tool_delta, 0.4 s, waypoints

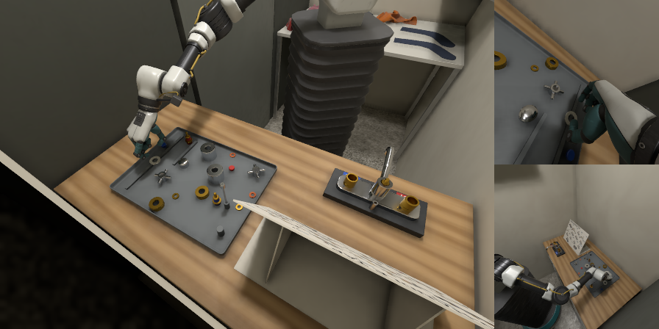R -328 523 510, 1 100 0, -51 0 -86, 25, tips 16 19 106, 16 75 108, 6 43 74, -10 40 66, -22 39 59. Base. Camera 589, -3 76 65, 100 4 0

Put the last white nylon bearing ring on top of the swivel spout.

R480507521500499502501t500500500i500500500m500500499r500500500l501500500 B500500500
